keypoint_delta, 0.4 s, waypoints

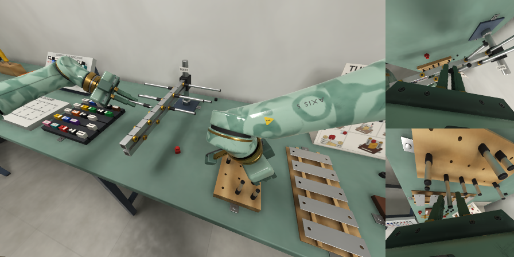R 186 341 200, 57 81 10, -17 0 99, 28. L -224 290 456, 84 55 1, 32 -51 80, 9. Base. Head 17 43. Camera 432, 0 68 73, 100 0 0

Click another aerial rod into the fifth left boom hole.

R500500500 L501532498501497495508488508 B500500500
